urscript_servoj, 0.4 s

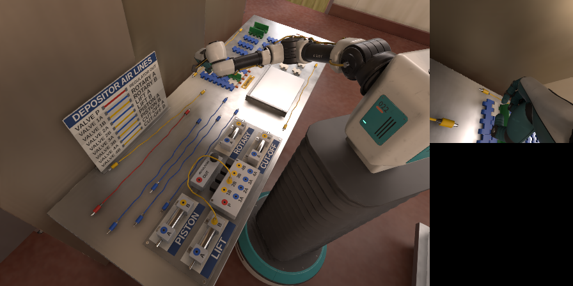R joints -7 62 91 15 -85 68, 328 -675 960, -27 -22 -94, 38 -92 10, 11, tips 17 28 106, 18 66 108, 6 43 74, -10 40 66, -21 40 59. Torso joints 411. Base. Camera 623 235 1688, -23 -54 -81, -95 31 7
servoj([-0.1264, 1.0865, 1.5909, 0.2634, -1.4810, 1.1880])
rq_move(226)
set_thumb([0.017, 0.028, 0.106])
set_index([0.018, 0.066, 0.108])
set_middle([0.006, 0.043, 0.074])
set_ring([-0.010, 0.040, 0.066])
set_little([-0.021, 0.040, 0.059])
set_torso([0.411])
set_base([0.000, 0.000, 0.0000])

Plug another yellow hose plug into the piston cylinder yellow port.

servoj([-0.2423, 1.2248, 1.2232, 0.6562, -0.8200, 1.3982])
set_thumb([0.018, 0.028, 0.106])
set_index([0.018, 0.065, 0.107])
set_base([0.000, 0.000, 0.0002])
